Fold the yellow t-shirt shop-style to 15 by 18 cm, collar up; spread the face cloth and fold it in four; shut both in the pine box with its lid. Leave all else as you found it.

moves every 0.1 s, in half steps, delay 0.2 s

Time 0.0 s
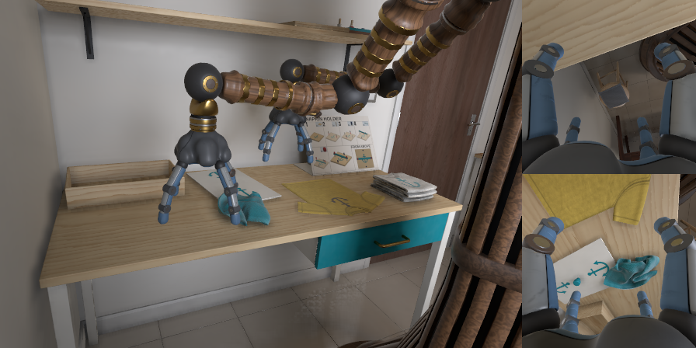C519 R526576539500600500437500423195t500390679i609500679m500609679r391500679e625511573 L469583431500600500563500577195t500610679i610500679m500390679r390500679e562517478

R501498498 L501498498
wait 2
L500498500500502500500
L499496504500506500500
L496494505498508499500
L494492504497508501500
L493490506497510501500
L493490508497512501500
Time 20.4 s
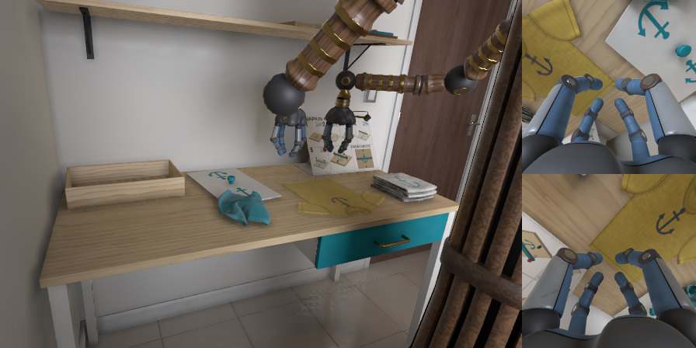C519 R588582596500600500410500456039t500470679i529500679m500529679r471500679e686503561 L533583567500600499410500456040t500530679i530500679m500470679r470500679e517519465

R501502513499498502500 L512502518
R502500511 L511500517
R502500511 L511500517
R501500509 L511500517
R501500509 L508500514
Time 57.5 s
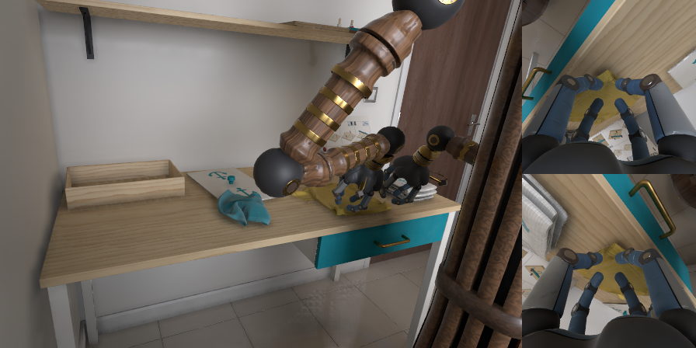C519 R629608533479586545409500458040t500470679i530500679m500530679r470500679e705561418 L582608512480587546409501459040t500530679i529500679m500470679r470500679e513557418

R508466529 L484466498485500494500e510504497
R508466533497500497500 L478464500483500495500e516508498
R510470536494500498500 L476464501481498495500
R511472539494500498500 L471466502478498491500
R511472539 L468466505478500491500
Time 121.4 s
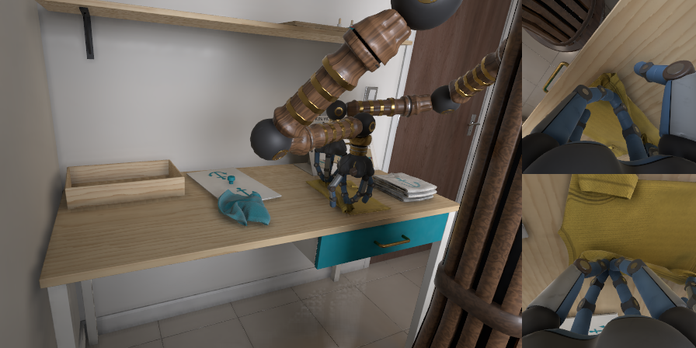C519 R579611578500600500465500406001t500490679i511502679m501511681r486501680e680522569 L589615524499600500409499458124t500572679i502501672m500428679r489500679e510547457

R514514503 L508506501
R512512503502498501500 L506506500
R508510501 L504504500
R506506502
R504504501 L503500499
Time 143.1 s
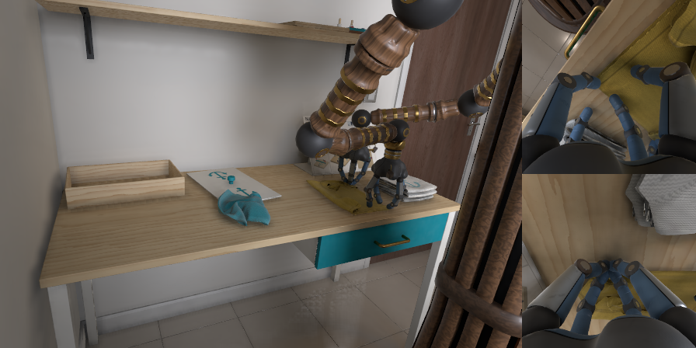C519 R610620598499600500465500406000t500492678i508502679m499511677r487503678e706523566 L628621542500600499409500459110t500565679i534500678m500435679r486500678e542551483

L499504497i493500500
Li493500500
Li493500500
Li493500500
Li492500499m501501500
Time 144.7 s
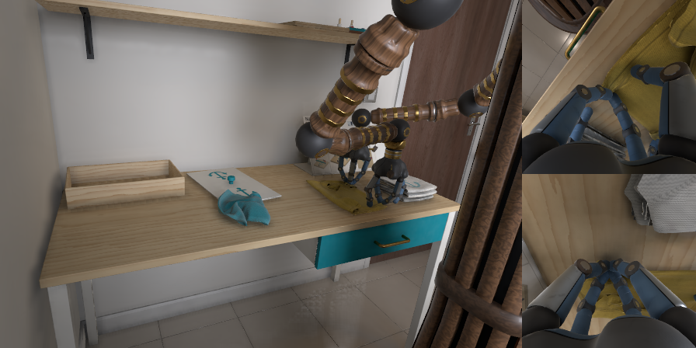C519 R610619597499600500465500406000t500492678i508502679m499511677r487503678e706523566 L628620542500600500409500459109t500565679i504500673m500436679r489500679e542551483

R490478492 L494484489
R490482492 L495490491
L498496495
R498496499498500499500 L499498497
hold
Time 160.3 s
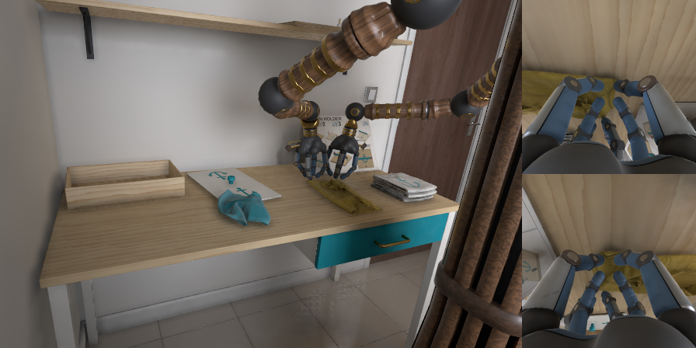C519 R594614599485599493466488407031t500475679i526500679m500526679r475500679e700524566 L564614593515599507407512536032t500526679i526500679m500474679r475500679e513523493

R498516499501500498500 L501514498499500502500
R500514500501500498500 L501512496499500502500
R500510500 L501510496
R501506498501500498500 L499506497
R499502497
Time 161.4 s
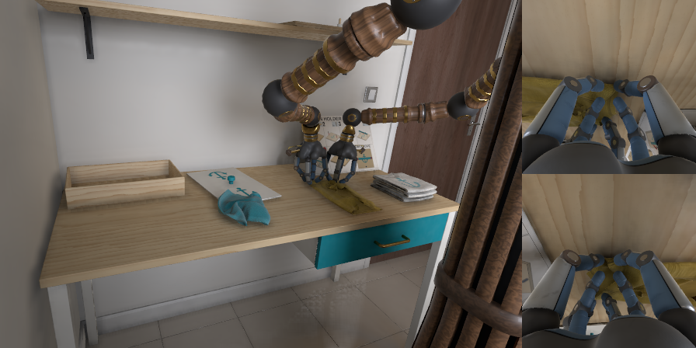C519 R594620599488599494466490407031t500475679i526500679m500526679r475500679e697526565 L564620593513599506407510535032t500526679i526500679m500474679r475500679e516524494

R499504497
R499506497i501500500 L499502497
Rt500499500
R498504495 L501502498
Ri501500501
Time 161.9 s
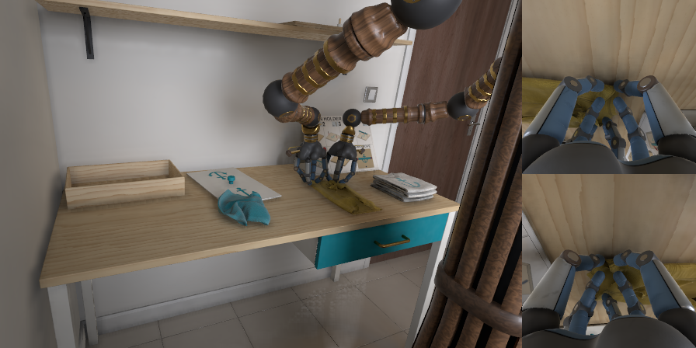C519 R594620600488599494466490407030t500476678i525500678m500526679r475500679e697526565 L564620593513599506407510535032t500526679i526500679m500474679r475500679e517524495

Rt500498501 L501502498
hold
Ri502500501 L501502498
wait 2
Rm500499500r501500500
Rt500503501i496500501m500495500r505500500 Lt500495500i496500500m500505500r505500500
Rt500504501 L501504496
R498506495m500494500r505500500 Lt500495500m500505500r505500500
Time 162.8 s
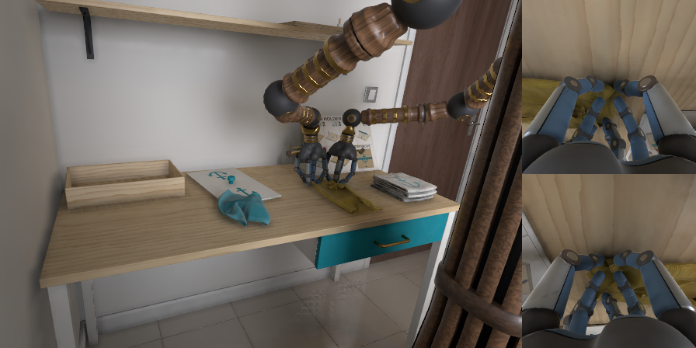C519 R594620599488599494466491407031t500475678i525500678m500525679r475500679e696526565 L565621593513599506407510535031t500525679i525500678m500474679r475500679e517524495

Rt500505500i495500500m500494500r506500500 Lt500496500i497500501m500505500r505500500
R500504494t500505500i495500500m500494500r505500500 Lt500496500i497500501m500505500r505500500
R500504496t500505500i495500500m500493499r506500500 Lt500496501i497500501m500506500r505500500
Rt500505500i495500500m501493499r506500499 L501504498t500496501i496500501m501506500r506500500
Rt500505500i495500500m501493499r506500499 Lt500495500i496500500m501507499r506500499
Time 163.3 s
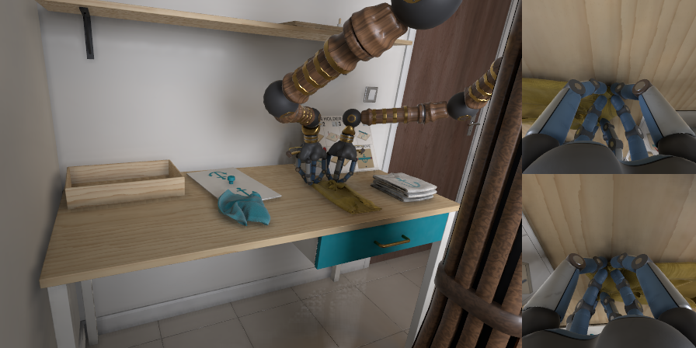C519 R594620599488599494466490407016t500483679i517500679m499518680r483500679e696526565 L565621593513599506407510535016t500517679i518500678m499481680r482500679e517525495

Rt500506500i495500500m501498499r506500500 Lt500494500i495500500m501507499r506500500
R499506497t500506500i494500500r505500500 Lt500494499i495500500m501503499r507500499
Rt500507499i499501499r506500499 L499504497t500493499i494500500r508501499
Rt500508499r509499500 L501506498499500502500t500497498i493500499r503501498
R500506496t500503499r509499500 L501506498t500491495i490500494m501512494r514502492
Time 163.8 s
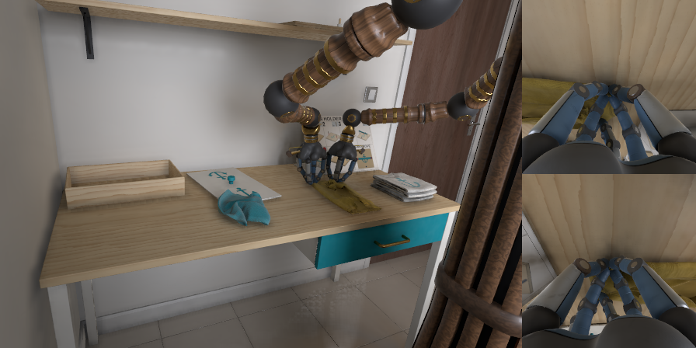C519 R594620599488599494466490407008t500488680i513500680m499516680r488501681e696526565 L565621593513599506407510535007t500512680i514500680m499485680r486498681e517525495

Rt500504498i496499498m501496498r509499498 Lt500481489i476501484m501527484r529502482
Rt500515490i480500489m500480489r522498485 Lt500472481i464501472m501539472r541502470
R500506496t500526483i467500478m500467478r535498472 Lt500471480i464500472m501538471r543504467
Rt500531479i461500471m501461471r542498464 Li464499472
hold
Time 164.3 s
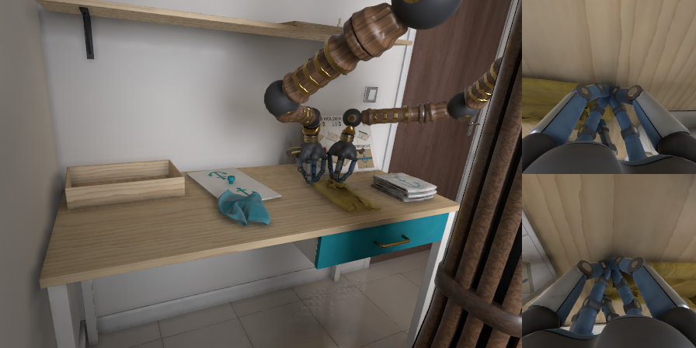C519 R593620599487599494466490407003t500491680i512499678m499514679r492502682e697526565 L565621593512599506407510535000t500510679i509501678m499489678r487496681e517524495

Rt500529479
R500506496 L501504496
R500506494
L502506494
hold
R500506494
L504506495
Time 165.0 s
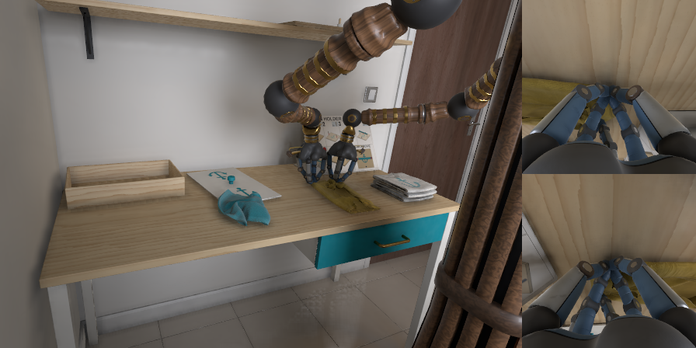C519 R593620599487599494466490407001t500493680i511500678m499514679r492502681e697527565 L565621593512599506407509535001t500510680i509500678m499489678r487496681e517525495

R500506494
R500506494
R500508494 L505506493
R500506494
hold
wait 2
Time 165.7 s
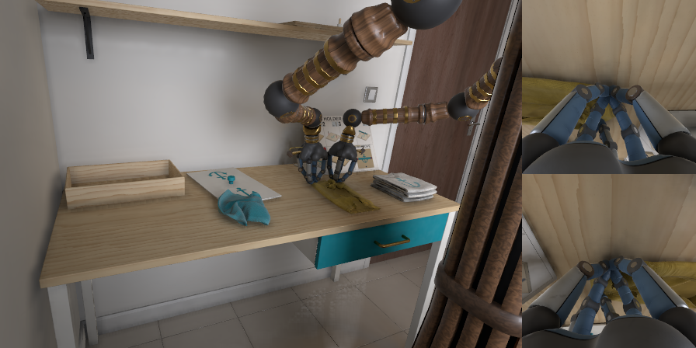C519 R593620598487599494466490407001t500493680i511500678m499514679r492502681e697527565 L565621593512599506407509535000t500510680i509501678m499490678r487496681e517525495

hold
R500504494500500500500 L502504494501500498500
R500502494 L502500494
R502496494 L500494494
R502488494499500502500 L500486494501500498500
R502482494499500504500 L498480493501500496500
R504478495499500504500 L497476490501500496500t500476484i471499478m501531478r537504474
R505478493 L500476489500500496500t500482489i478499486m501523485r529504482
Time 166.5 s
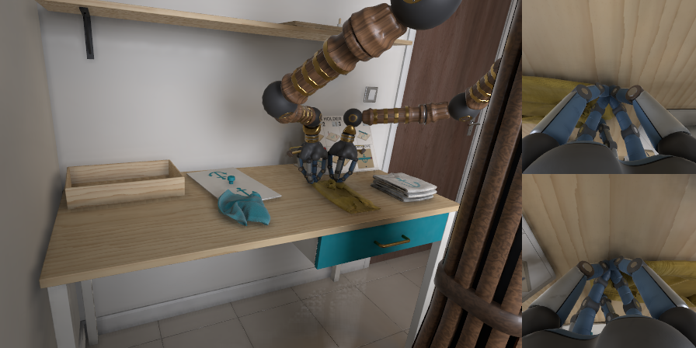C519 R594619598487599494466490407001t500493679i511500678m499514679r492503681e698527564 L565620592513599507407510536000t500510680i509501678m499490678r487496681e516525493

R504482491499500502500 L501478487t500485492i483499490m501519489r524504486
R504484489 L501480486501500498500
R504484489 L503482486t500485491
R503484486 L505482483i482500489
R504486484 L505482481
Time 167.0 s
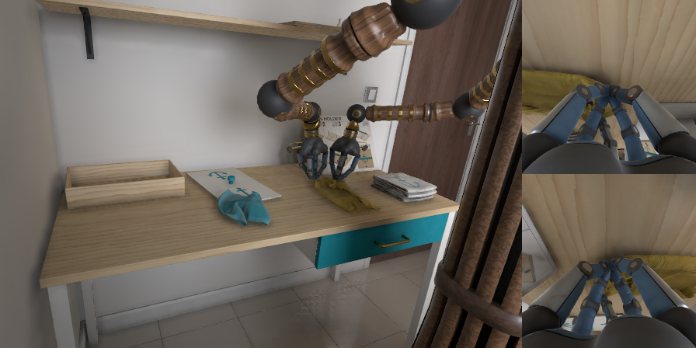C519 R595614596484599493466488407001t500493679i511500678m499514679r492503681e702526564 L565614590516598507407512535001t500510680i510500679m499489679r487497681e512525490

R505488483 L507484477
R505490481 L507486477t500484491
R505490483 L506488479
R504492484 L505490481e494494498
R503496488498500499500 L505494487
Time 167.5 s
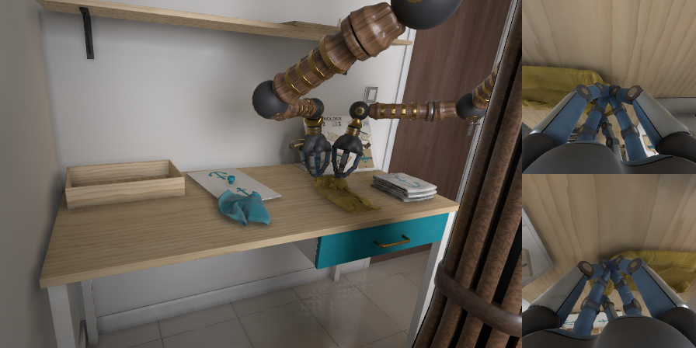C519 R596611592484599493466488407001t500493679i511500678m499514679r492503681e705526564 L567610585516598508407513536001t500510680i510501679m499490679r487497681e509525487

R501498492 L501496492
hold
L500498496
hold
hold
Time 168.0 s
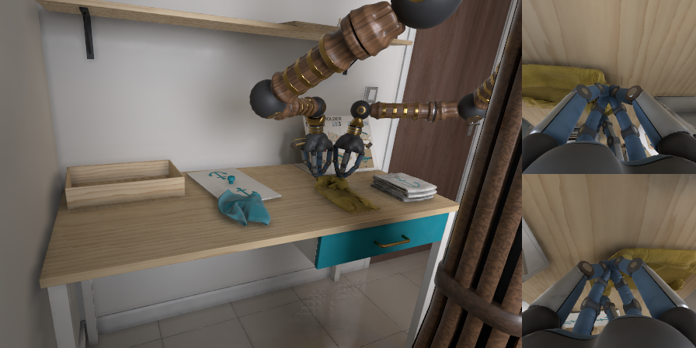C519 R596610590485599492466488407001t500493679i511500678m499514679r492503681e706526563 L568608582516598507407513536001t500510680i510501679m499489679r487497681e507524485

hold
hold
hold
hold
hold
hold
L501498498
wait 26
L500498496
R501496496 L500496494
R501494492502500501500 L504496491
R502492490 L504494489
R505490487 L504492484
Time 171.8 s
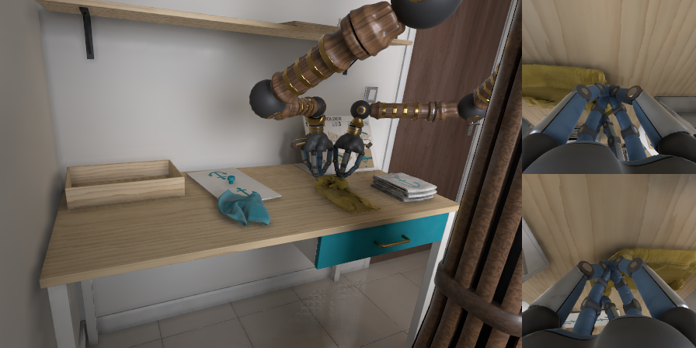C519 R597610590485599492466487407001t500493679i511500678m499514679r492503681e706526563 L568608581516598507407513536001t500510680i510501679m499489679r487497681e507524485

R506490485 L505490481
R505488483 L507488477
R504486478 L508488473
R507486477 L510488469
R508488475e508496501 L511488468
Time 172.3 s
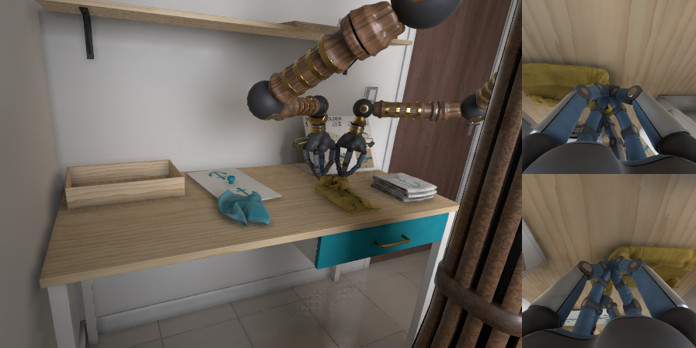C519 R598607587484598493466488407001t500493679i511500678m499514679r492503681e709526563 L570606577516598508407513536001t500510680i510501679m499489679r487497681e505525482

R508488473 L511490468499498502500
R506490472 L511492466
R507494471 L511494466
R509494471 L511496466
R509496471 L511498466e494502489
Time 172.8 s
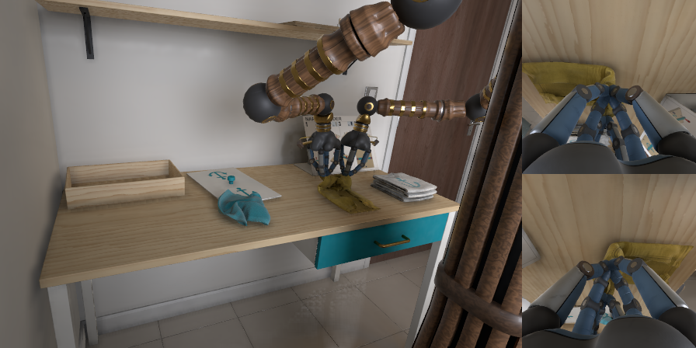C519 R600604580484598493466488407001t500493679i511500678m499514679r492503681e712526562 L573603569515599508407512535001t500510680i510501679m499489679r487497681e503527478

R509498471 L511500466
R509500471 L511500466
R509502471 L512502464
R510502469 L511502466498500499500
R510502469 L511504466
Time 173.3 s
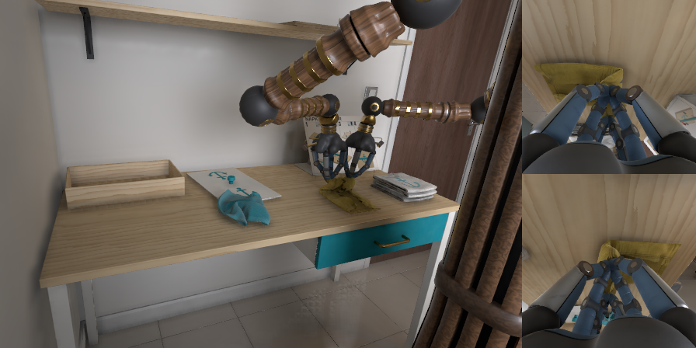C519 R602604573484599493466488407001t500493679i511500678m499514679r492503681e716528559 L576603560515599508407512535001t500510680i510501679m499489679r487497681e501529473

R511502468 L512506464
R510502469 L512504464
R510504469 L513504466
R512504470 L513506466
R511504472 L513508466
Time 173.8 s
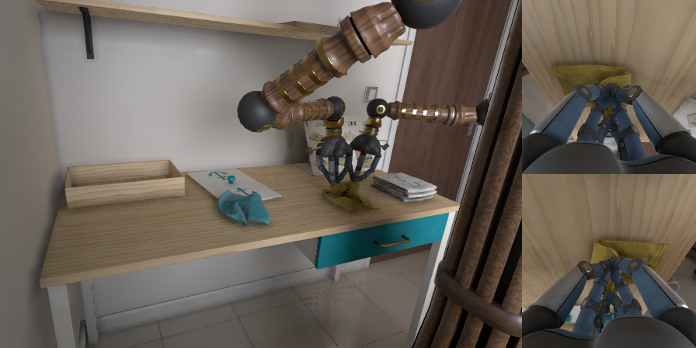C519 R605605565484598493466488407001t500493679i511500678m499514679r492503681e720530556 L579604551516599507407512535001t500510680i510501679m499490679r487497681e500532467

R511506472 L513508466
R512508470 L511508468
R511510472 L512510468
R508510473 L511510472
R507508477 L510508474
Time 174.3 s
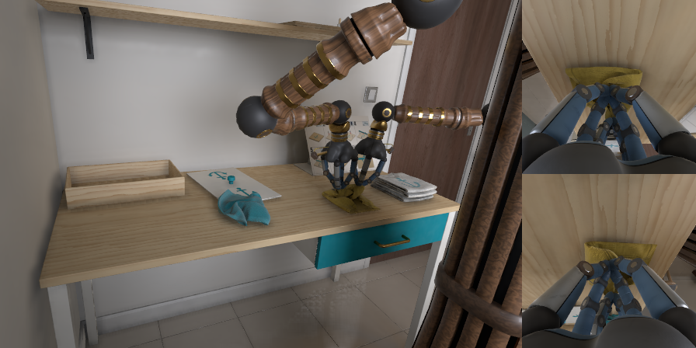C519 R608607558484599493466488407001t500493679i511500678m499514679r492503681e723532553 L583607542516599507407512535001t500510680i510501679m499490679r487497681e499534462

R508508480 L509508478
R507508481 L507508481
R506506485 L506506485
R504504489 L505504487
R503502493 L504502491
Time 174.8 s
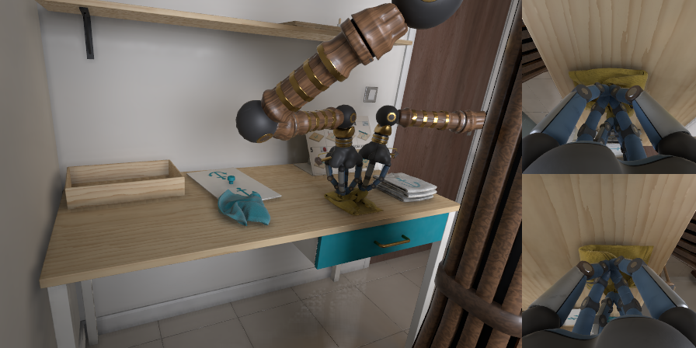C519 R611610552484599493466488407001t500493679i511500678m499514679r492503681e725534550 L586610536516599507407512535001t500510680i510501679m499490679r487497681e500537459

L502500494
L501500496
hold
hold
hold
hold
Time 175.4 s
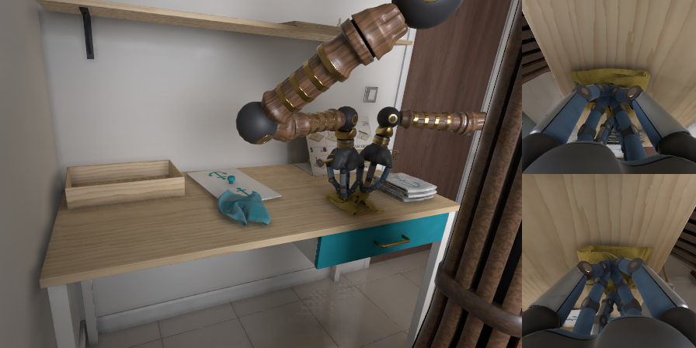C519 R611610550484599493466488407001t500493679i511500678m499514679r492503681e726534550 L587610534516599507407512535001t500510680i510501679m499490679r487497681e500537458

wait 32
R501496498 L499496497
R501490498 L499490497
R501484498 L499484497
R500480496 L500480496
R500478496 L500478496502502501500
R501478496 L500480496
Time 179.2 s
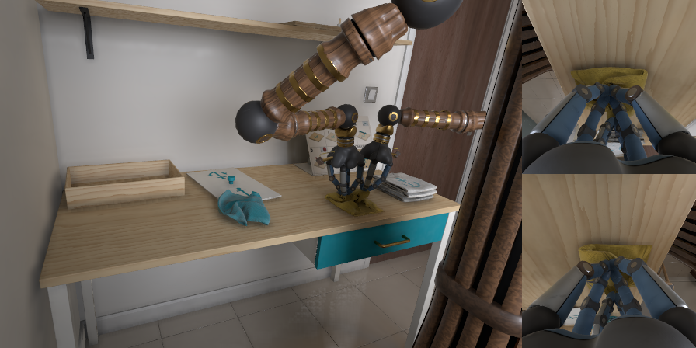C519 R611608550484599493466488407001t500493679i511500678m499514679r492503681e726534550 L586608534516599507407512535001t500510680i510501679m499490679r487497681e499537458

R502486494 L501486492
R502494490 L503492486
R505496483 L506496479
R507498477 L509498476
R508502480 L509502478
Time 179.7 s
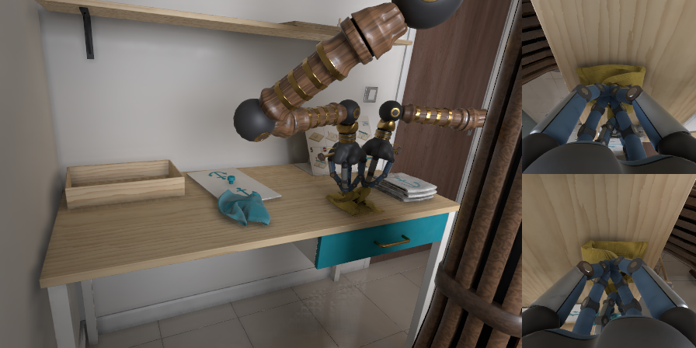C519 R612605549484599493466488407001t500493679i511500678m499514679r492503681e727533551 L587604532515599508407512536001t500510680i510501679m499490679r487497681e498536457

R506506485 L507508481
R504514489 L505516487
R504520489 L504520489
R504522491 L503522493
R502520494 L502520494
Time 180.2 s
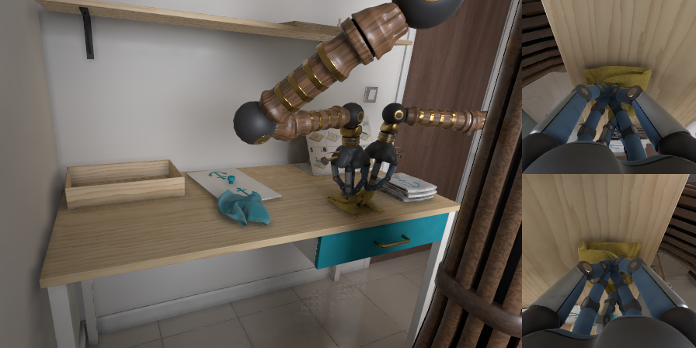C519 R613607545484599493466488407001t500493679i511500678m499514679r492503681e728534549 L589607527515599508407512536001t500510680i510501679m499490679r487497681e498537455

R501516496 L500514496
R501508496 L500510496
R501502498 L501504498
hold
hold
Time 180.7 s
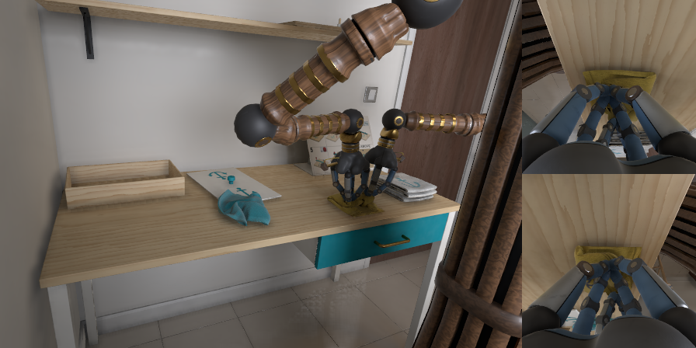C519 R614611544484599493466488407001t500493679i511500678m499514679r492503681e729535548 L589611526516599507407512536001t500510680i510501679m499490679r487497681e499538453

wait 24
Rt500527481i465500473m501464473r539497469 Lt500486491i483499489m501517489r523503486
Rt500511490i481500485m501480485r521497483 Lt500499496i496499494m501505494r509503492
Rt500486498i511500498m501507497r490497495 Lt500515499i517499500m501484500r485503500
Rt500472499i524500501m501523500r473498498 Lt500522500i526499501m500472502r479503498
Rt500474501i528501502m501527502r472499501 Lt500521500i526500502m500473502r475502499
Rt500483501m501520503r477500502 Lt500515500i515500501m500485501r485501499
Ri509501501m500508502r490500501 Lt500507500
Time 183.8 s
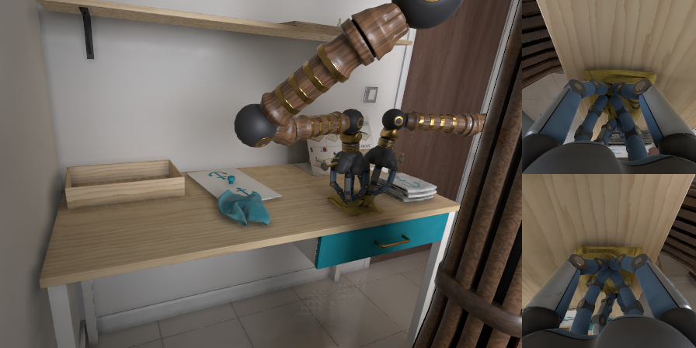C519 R614611544484599493466488407020t500480677i519499676m499519676r485500677e729535548 L589611527516599507407512536025t500523679i522500678m500478678r478499679e499538454

Ri502500501m500501501 Lr498500501
hold
Ri499500500
hold
R501500496
hold
L500500496
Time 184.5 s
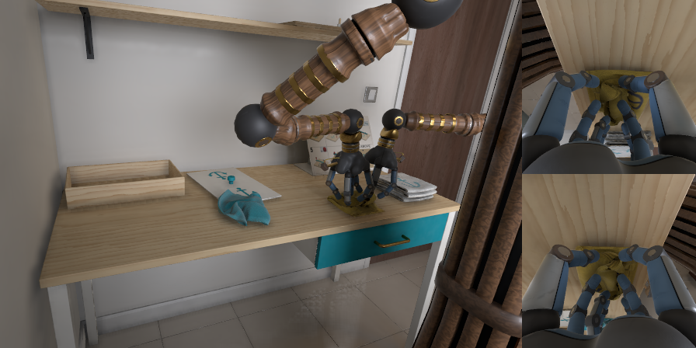C519 R614611544484599493466488407055t500463678i538500679m500538679r463500679e729535548 L589611527516599507407512536055t500537679i537500679m500463679r462500679e499538454

hold
R501498496
hold
R501500496
hold
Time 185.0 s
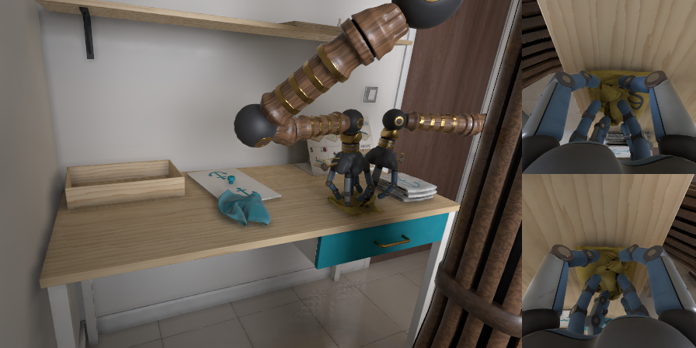C519 R614611544484599493466488407055t500463678i538500679m500538679r463500679e729535547 L589611526516599507407512536055t500537679i537500679m500463679r462500679e499538453

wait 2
L500500496
R501500496
R501500496499498502500
hold
R503498499500500500500
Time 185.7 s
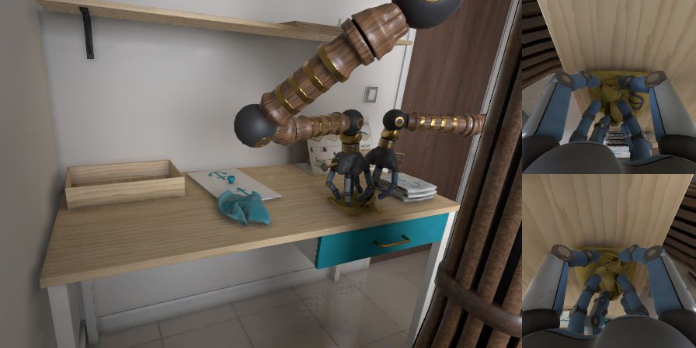C519 R614612543484598493466488407055t500463678i538500679m500538679r463500679e729535547 L589612526516599508407512536055t500537679i537500679m500463679r462500679e499538453

hold
hold
R500500496
R500500494 L501500496
R503500493 L503500493
R506500491 L504502489
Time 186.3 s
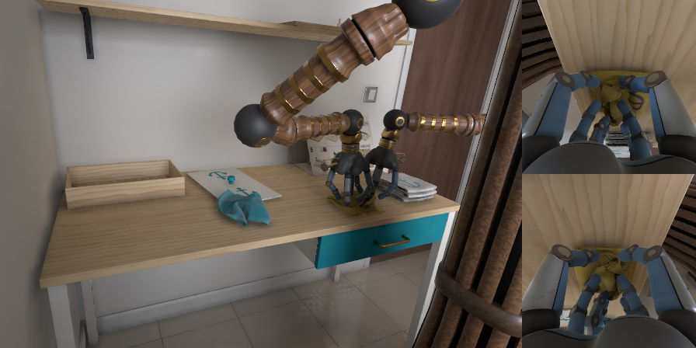C519 R614612543484598493466488407055t500463678i538500679m500538679r463500679e730535547 L589612526516599507407512536055t500537679i537500679m500463679r462500679e499538453

R505502487501500498500 L505502487
R506502485 L506502485
R507502483 L507502481499498497500
R507502481 L508502480
R509502476 L509502478500500500500
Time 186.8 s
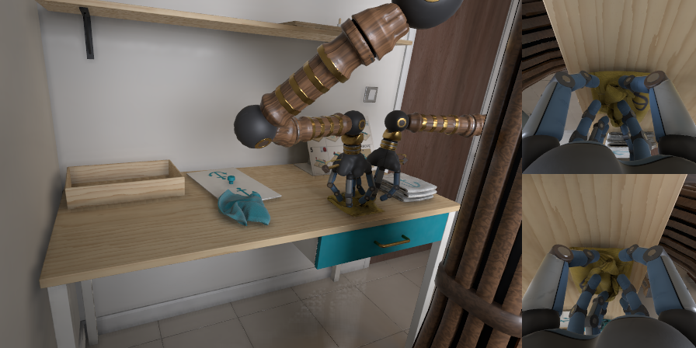C519 R616612541484599493466488407055t500463678i538500679m500538679r463500679e730535546 L590612524515599508407512536055t500537679i537500679m500463679r462500679e499539452

R512502475 L509502478
R511502477 L509502478
R512502475 L509502476
R512502475 L509502476
R510502474 L509502478
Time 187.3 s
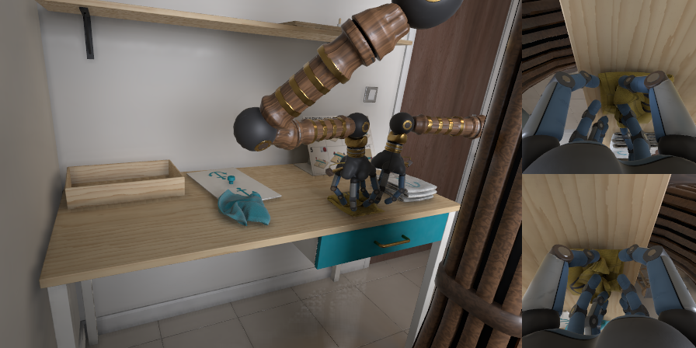C519 R618613535484599493466488407055t500463678i538500679m500538679r463500679e733536544 L593613518516598507407513535055t500537679i537500679m500463679r462500679e499540449

R509500476 L509502478
R512500475 L509500478
R513500473e509506488 L509500476
R514500471 L510502474
R512502470 L510500474
